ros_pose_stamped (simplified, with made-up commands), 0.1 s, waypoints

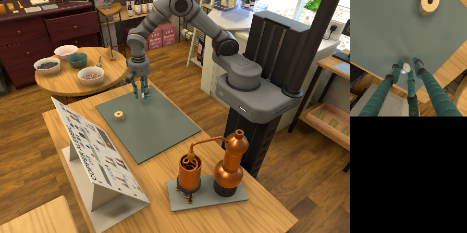R 401 -337 894, 1 2 -100, 98 -20 1, 36. Base. Camera 827 571 1641, -43 -61 -67, -83 56 1
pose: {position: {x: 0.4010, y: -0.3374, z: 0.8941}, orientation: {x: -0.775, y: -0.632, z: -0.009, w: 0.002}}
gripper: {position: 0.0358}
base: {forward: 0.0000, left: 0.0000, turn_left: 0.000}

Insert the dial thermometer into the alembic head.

pose: {position: {x: 0.3964, y: -0.2801, z: 0.9426}, orientation: {x: -0.724, y: -0.687, z: -0.059, w: 0.032}}
gripper: {position: 0.0000}
